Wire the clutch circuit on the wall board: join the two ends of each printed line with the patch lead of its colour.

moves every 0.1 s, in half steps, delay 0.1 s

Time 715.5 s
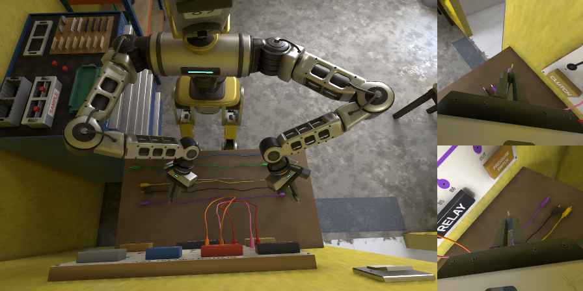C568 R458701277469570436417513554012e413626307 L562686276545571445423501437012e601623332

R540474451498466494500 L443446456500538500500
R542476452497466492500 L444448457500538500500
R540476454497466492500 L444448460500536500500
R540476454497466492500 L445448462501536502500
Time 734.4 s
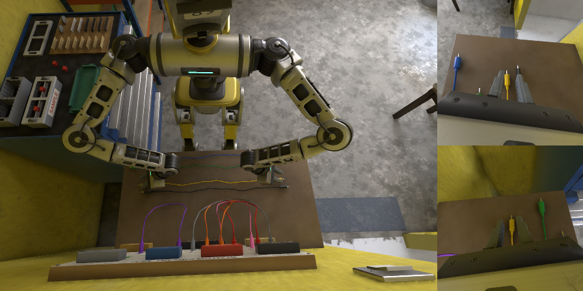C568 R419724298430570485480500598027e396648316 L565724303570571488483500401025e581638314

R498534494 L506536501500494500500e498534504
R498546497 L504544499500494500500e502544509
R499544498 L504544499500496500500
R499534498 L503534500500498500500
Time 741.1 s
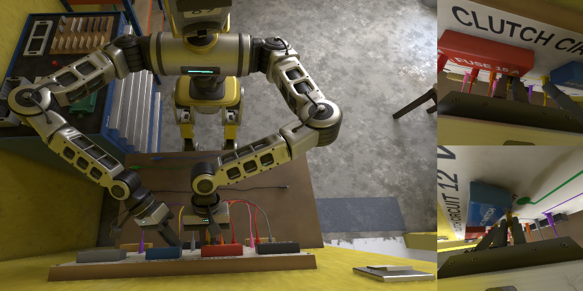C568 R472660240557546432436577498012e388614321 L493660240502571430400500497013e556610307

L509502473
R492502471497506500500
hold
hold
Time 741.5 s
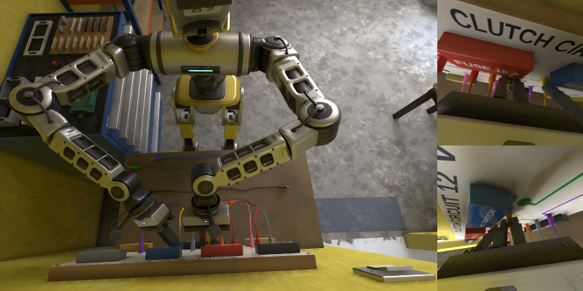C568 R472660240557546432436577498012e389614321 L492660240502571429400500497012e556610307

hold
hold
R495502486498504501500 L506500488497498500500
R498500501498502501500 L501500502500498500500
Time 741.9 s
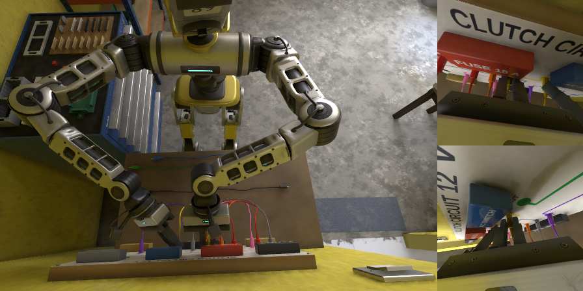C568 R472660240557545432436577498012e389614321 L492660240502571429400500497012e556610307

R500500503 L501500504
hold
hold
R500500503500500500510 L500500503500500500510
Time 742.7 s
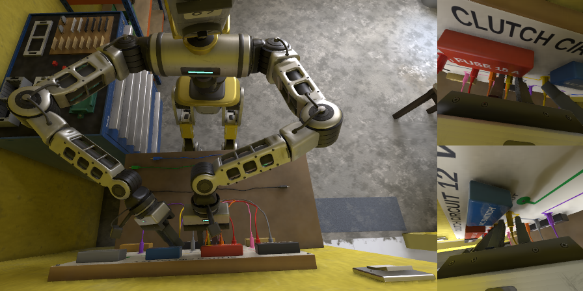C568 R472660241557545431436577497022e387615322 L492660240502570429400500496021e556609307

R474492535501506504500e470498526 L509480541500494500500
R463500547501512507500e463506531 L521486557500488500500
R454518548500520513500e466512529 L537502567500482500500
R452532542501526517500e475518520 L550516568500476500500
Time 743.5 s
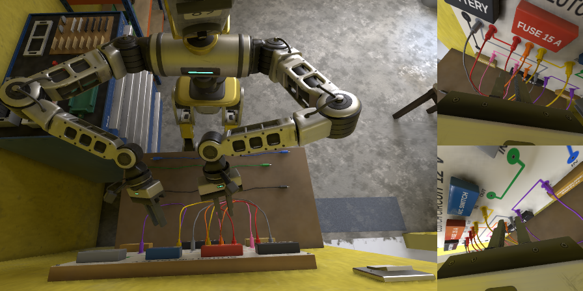C568 R455668257526555421425564519022e378618329 L508662264520570432405499470021e566606311

R453552537509530521500 L562546551500470500500
R452554540510530520500 L561550546500470500500
R454554541509530518500 L560554545502470499500e513520497
R453554544509530518500 L562556543502468499500
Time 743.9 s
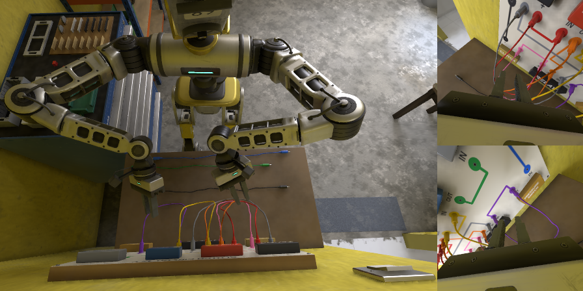C568 R444680265500562421423550539022e380621326 L521673275535570438414499450021e570610311

R453552547512532519500 L560558542502468499500
R452554550514532517503 L559560537500470500504
R454554551512530516500e522518480 L560562535500470500500
R452554552514530515500 L560564532502470499507
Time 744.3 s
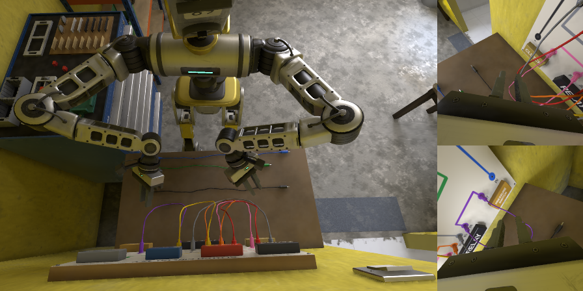C568 R435690274477566428428538558025e383624323 L533684283547570447426499433021e573616311

R456552554517530515500 L561566529502470499500
R462554552517530515503 L561566526500468500500
R471554548517530512500 L561568523500468500500
R484554538517532512500 L560568519500468500500
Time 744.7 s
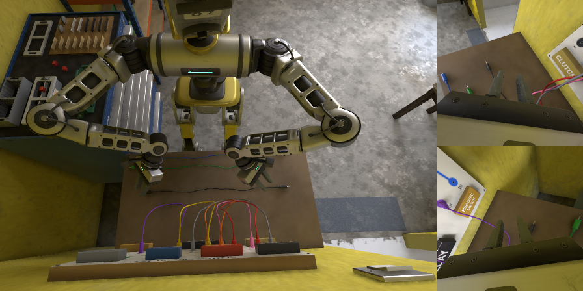C568 R426701285455569443439523576028e387630319 L546698289558570460443500418028e577625312

R497556525517532509500 L559566517501468502500
R507556515517528509500 L558564516501472502500
R512556506516526508500 L554562514500474500500
R509550498514520505500 L547556509500480500500
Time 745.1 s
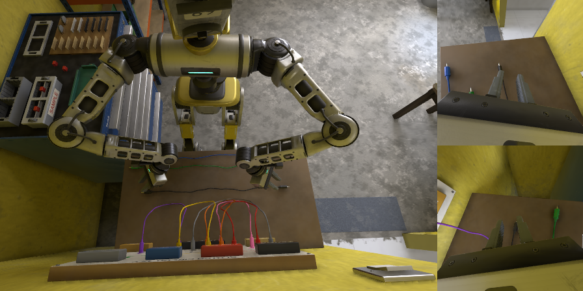C568 R424714291438570465457508590028e395639315 L559713293566571475464500407028e583634315

R499542493510512503500 L541546504500486500500
R493530491504506502500 L530532499500492500500
R491520495 L519520498
R493510498 L509508498
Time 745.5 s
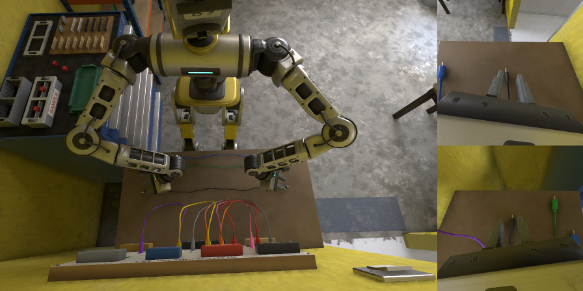C568 R424723290433570477468500595028e401646313 L568723294569571483475500403028e585639317

hold
L500500500
hold
hold
R499516496500496500500 L502516499500496500500
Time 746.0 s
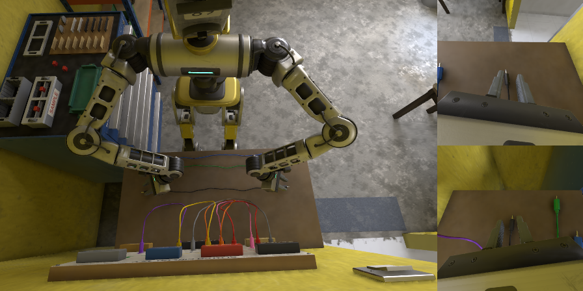C568 R424724290433570477468500595028e401646313 L569724294569571483475500403028e586640317

R497534492502490499503 L502534499500492500500
R498544494502488499500 L502544499500494500500
R499544496500490500500 L500544500500496500500
R500536497 L501536502e495530504
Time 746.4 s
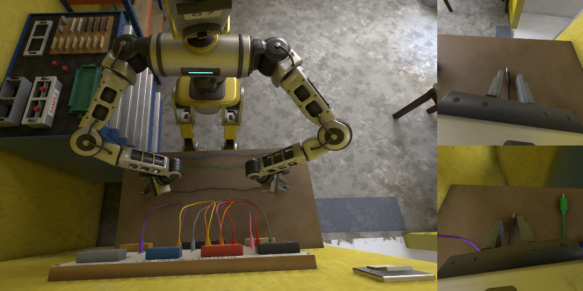C568 R423731289435571473462500592031e402650314 L570731294569570485479500402028e583645316

R499524498 L500524500e501526507
R500510500
hold
hold
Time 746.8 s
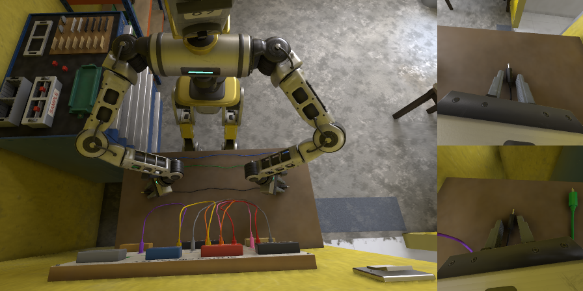C568 R423735288435570472460500592031e403652314 L570735294570570486480500402028e583648317

R501502502500500500469 L500502500500500500473
hold
hold
hold
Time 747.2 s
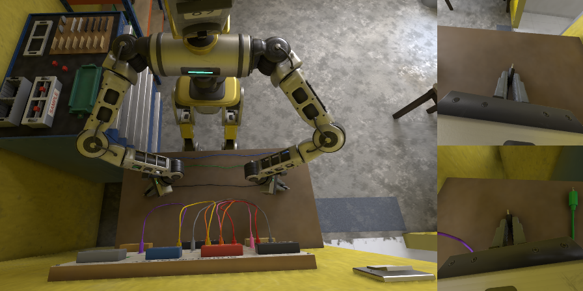C568 R423735288435570472460500592012e403652314 L570735294570570486480500402013e583648317

hold
hold
R498492501 L499492498
R500476503 L500476500
R502448506 L499450506
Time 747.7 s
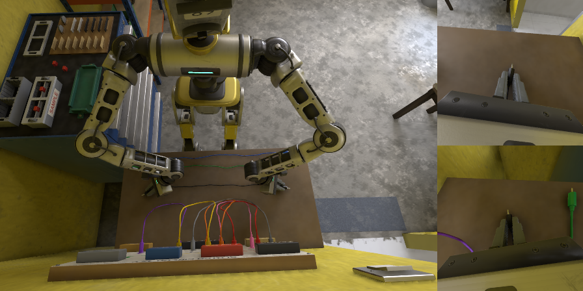C568 R423734289435570472460500592012e403652314 L570734294570570486480500402012e583648317

R504430515 L497430515
R512422526499496498500 L496424521498504501500
R523422533496492498500 L497428522496510501500
R544422521493484498500 L495434504493518501500
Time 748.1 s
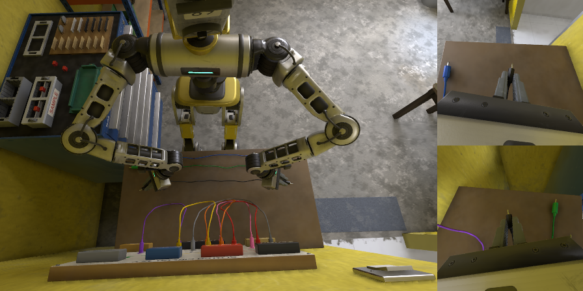C568 R425719293436571470458501591012e399644314 L569720297568571483478499403012e588641319

R564424501492478496500e532450480 L494440479491526502500
R576428487492476496500e550440474 L491446459490530503500
R582432479491474495500e558436477 L488450449491532505500
R587434475491472495500e559432482 L484452444491532505500
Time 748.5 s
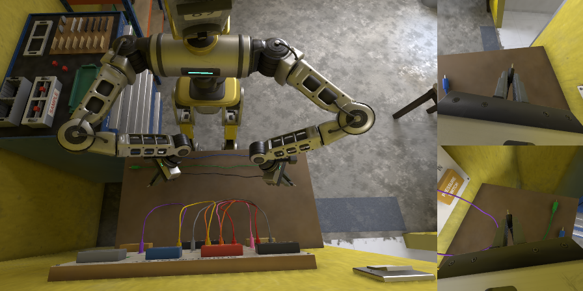C568 R442701292446570453442509581012e408630309 L567705291561571463456491411012e595631324

R590434476491474492500e557440489 L481456446489532506500
R593438476491474492500e559436495 L481462449489532506500
R593440476491474492500e554442498 L478464449491530507500
R594442475493472491500e545456503 L478466452492530509500
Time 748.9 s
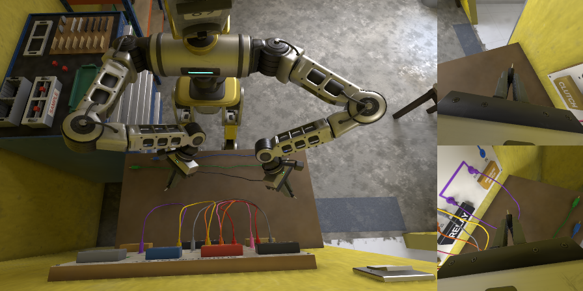C568 R459689288459569441429517569012e417619307 L563697281549570447439483422012e597626327

R596444476493472491500e538468503 L476468453492532509500
R597444475493474491500 L476470456492532509500e523504530
R600444475493474491500 L475474458492530509500e526510530
R599446474494472489500 L476480463492530509500e521504527
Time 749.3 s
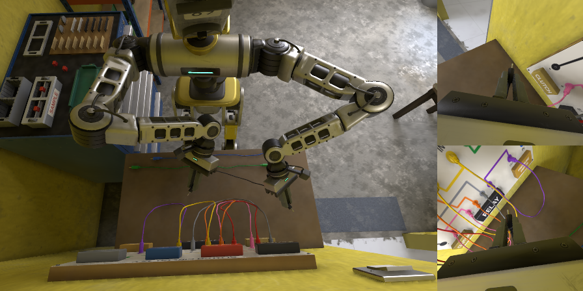C568 R480676283477568431419525552012e427611308 L558691270530569434425475439012e602624333

R599448474494472489500 L476482463493530511500
R599450471494472489500 L476484466494530512500
R601454470496472488500 L475488471494530515500
R601460467496472488500e530510499 L476494476494530515500
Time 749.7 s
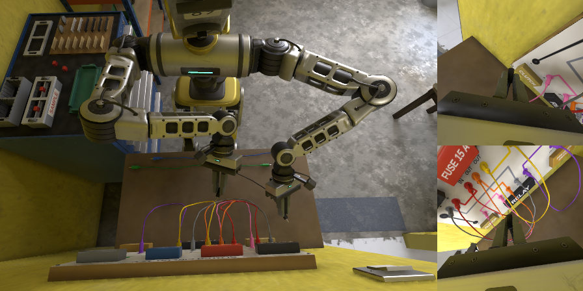C568 R502665277497567426412533533012e435607309 L553687263508567426415466459012e605625338

R602466461495472486500e533520497 L476498478494530515500e516518523
R601476454496472485500 L475504481495528516500e514520522
R599486448497472487500 L478508484496528518500
R590496443499474488500 L479510486496526518500
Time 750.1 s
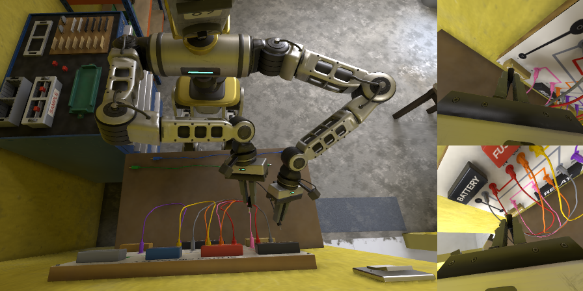C568 R525658269519564426411542514012e442610309 L548687258484563424413454480012e608628343

R580502440499476488500 L481510485498524517500e505516506
R561506442498480491500 L484510482500520513500e496510495
R545508447499486493500 L490508477499514508500
R526506455501492494500 L494502472498508507500
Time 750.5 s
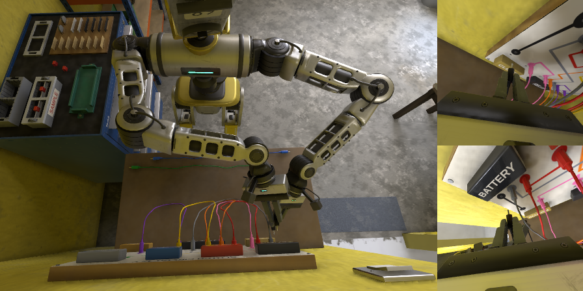C568 R542659255536562430413549499012e452618310 L544689254464559427417444496012e608630343

R512504460500496497500 L498502471
R504504472 L500502477
R501502484 L499500486
hold
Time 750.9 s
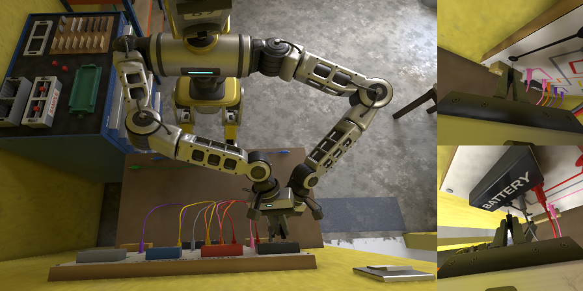C568 R544659249538561431413550497012e454620310 L543690249462558428418443497012e607629340

R499502498
L500500500
hold
hold
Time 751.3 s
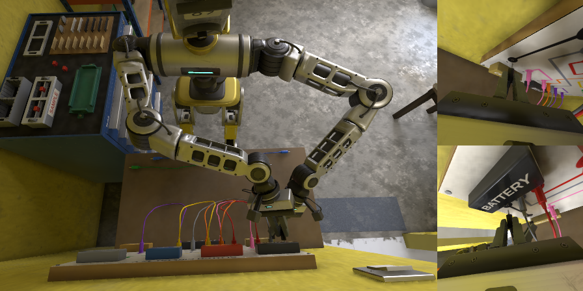C568 R543659249538561430413550497012e455620310 L543690248462558428418443497012e606629340

L500500500500502500500
hold
R500500497 L500500497
R500500490 L501500494
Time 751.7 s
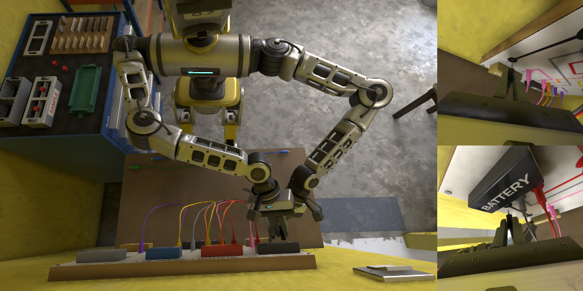C568 R543659248538561430413550497012e455620310 L543690248462558428418443498012e606629339

R499500486 L500500490
R499500483 L501500484
R501500482 L501500482
R498502478 L502500480
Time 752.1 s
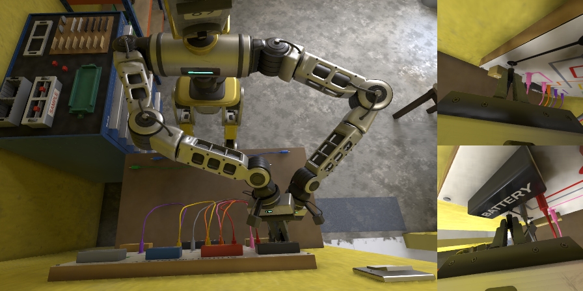C568 R543659245538561431413550497012e456621310 L544690246462558428418443497012e605628338

R497502480497500500500 L501498482500498500500
L502500486
hold
R497502490500502500500
hold
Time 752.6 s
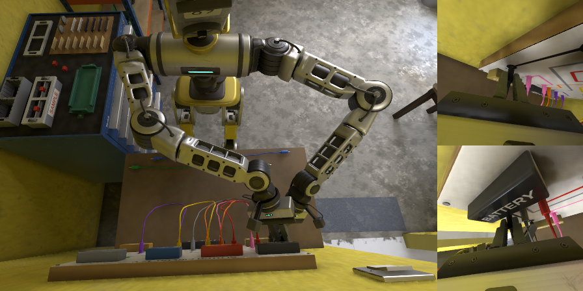C568 R543660244538561430414550496012e457622310 L544690244462558428418443497012e604628336

hold
hold
hold
R495502481 L504500482
R494502472497502500500 L505500474497498500500
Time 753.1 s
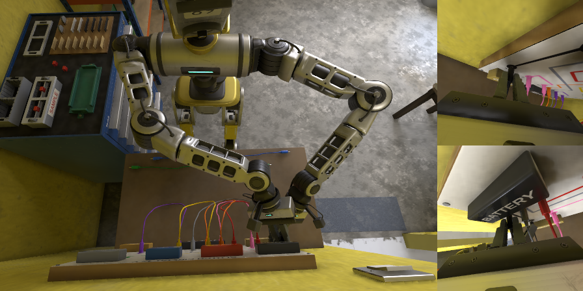C568 R543659244538561431414550497012e457622310 L544690244462558428418443497012e604628336

R491502466496504501500 L507500469
R490502465 L507500469
R490502465
hold
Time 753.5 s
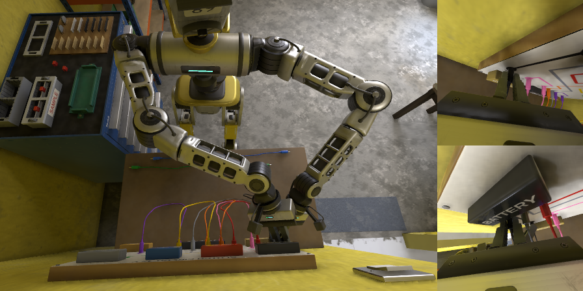C568 R544659242538561431413550497012e458623311 L544690243461558429418442497012e602627334

hold
hold
R495502486497502500500 L505500486497498500500
R498502501500502500500 L501500502
R498500504 L500500503
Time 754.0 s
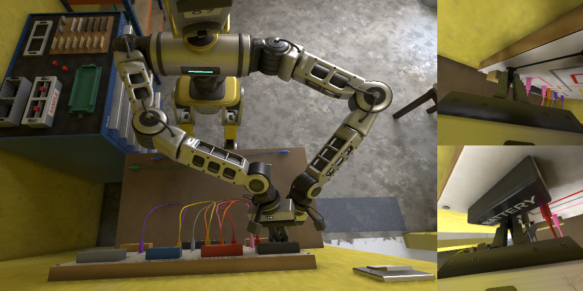C568 R544659242538561430414550496012e457623311 L544690243461558429418443497012e603626334

L500500503500500500500
hold
hold
hold
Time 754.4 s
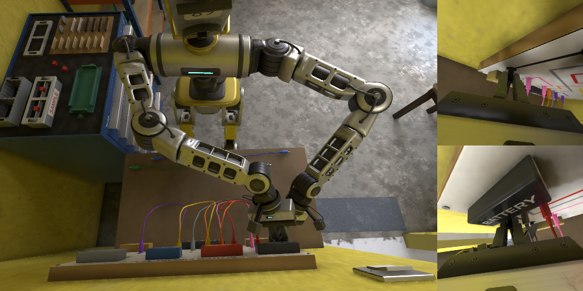C568 R544659242538561430414550497012e457622311 L544690243462558428418443497012e604627335

hold
R498500504500500500510 L500500503500500500510
hold
R496498505 L502496506
R495494506 L505492509
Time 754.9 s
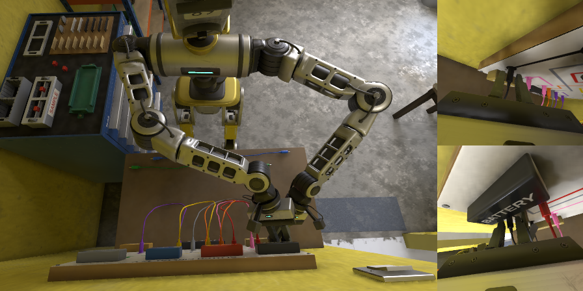C568 R543659243538561430414550497022e457622311 L544690243462558428418443497022e604628335

R488486520501502502500 L512486519500498500500
R472480539501506502500 L519476531500494497500
R452482555501512504500 L528470539501488492500
R429492562502520509500 L532468538500482487500
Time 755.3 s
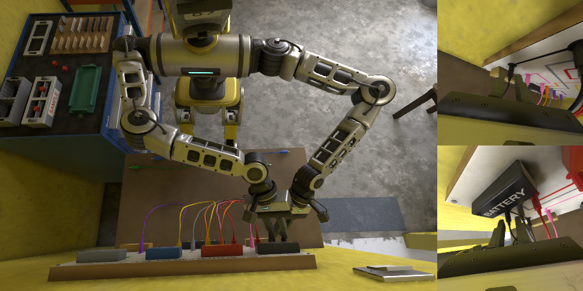C568 R539656249535561429413549500022e452618310 L547686248465559427417444494022e607627340

R414502562501528512500 L533470533502476486500
R406512558501532512500 L532474525502470483500
R402522553503534510500 L527480522504468482500
R400530550504534512500 L521484524506468482500
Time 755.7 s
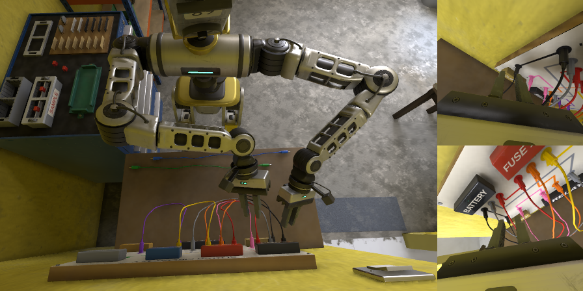C568 R520657262516564424411543518022e442611309 L554680255487563423414454477022e610627347

R401534549504532512500 L516490528506468482500
R404538549504532512500 L513496533506466482500
R404544549506532511500 L509500538508466484500
R404546546506532511500 L508504542511466484500
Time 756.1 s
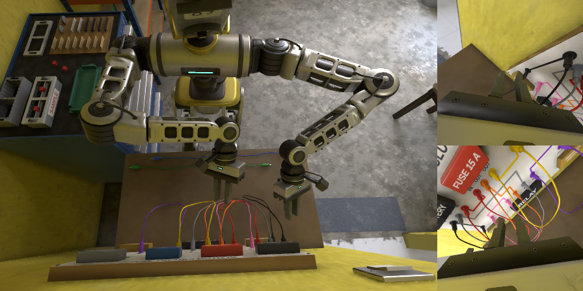C568 R497666274490566426416535542022e433609309 L557678263517567428419468452022e607624341

R404548546507532509500 L508510547512466486500
R406550548507532509500 L506514551510466487500
R406552548507530509500e477504500 L505518555510466487500
R407554550507530509500e485486504 L504522558511466489500e464490457
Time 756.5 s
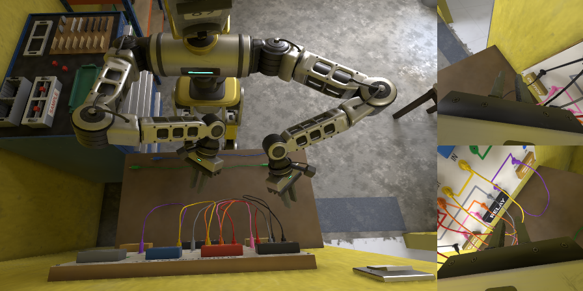C568 R479675283472568432424528559022e428612308 L558680273538569438429479433022e603623335

R406554548508532507500e488488504 L504526560513466490500e462492458
R408554548508532507500 L501528563511468491500
R410554547509532508500 L496536564511468491500
R410556547511530507500 L493540566511468494500
